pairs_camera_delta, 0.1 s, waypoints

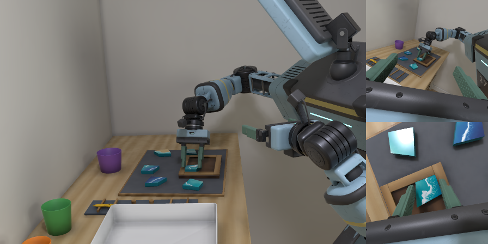R 30 148 1483, -6 98 -16, -96 -1 29, 47. L 198 11 973, -34 -15 93, 94 -12 33, 110. Base. Camera 567, -5 -97 -25

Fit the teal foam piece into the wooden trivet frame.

R: position x=+0 y=+0 z=+0 rotation rx=+0.0 ry=+0.4 rz=+0.7 grip=+10 | base forward=+0 left=+0 turn_left=+0.0
